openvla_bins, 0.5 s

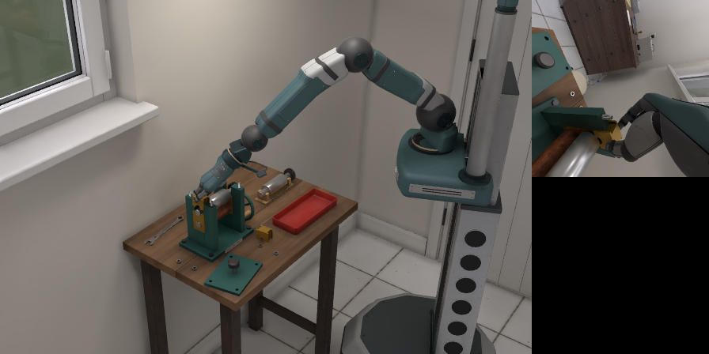R -186 56 1978, -46 51 72, -61 41 -68, 13, tips 16 27 124, 16 64 126, 6 45 63. Base. Camera 1266, 0 -85 -52

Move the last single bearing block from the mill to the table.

166 97 106 127 124 126 0 130 139 122 131 118 122 128 128 128 128 128 128
